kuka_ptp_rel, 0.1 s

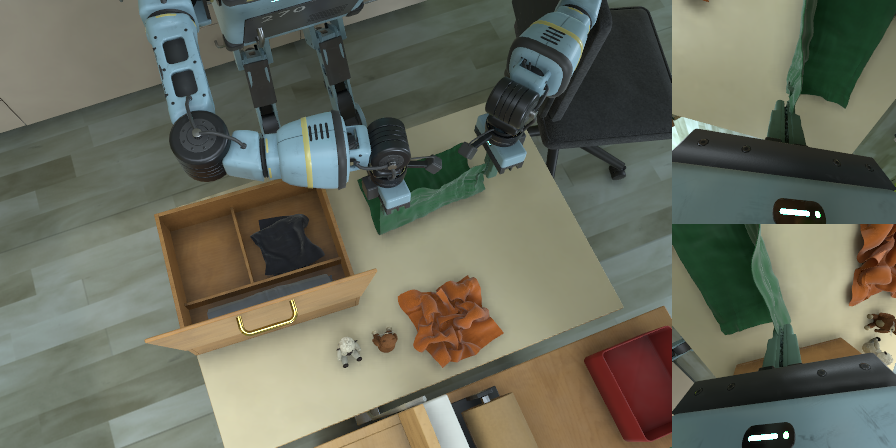R joints 113 10 -90 87 77 -86 -13, 532 15 905, 17 2 -99, 99 -1 17, 2. L joints 115 49 -91 107 80 -82 -33, 529 243 906, 16 0 -99, -99 1 -16, 2. Torso joints 404. Base. Camera 902 -242 2017, -31 13 -94, 35 94 1

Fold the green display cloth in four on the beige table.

R: PTP_REL {A1 0.14, A2 0.63, A3 -0.52, A4 2.30, A5 -0.07, A6 0.13, A7 1.75}
R: GRIP(0.3)
L: PTP_REL {A1 -0.03, A2 0.80, A3 -0.29, A4 2.18, A5 -0.44, A6 0.04, A7 1.44}
L: GRIP(0.0)
SET_torso({t1 -0.9})
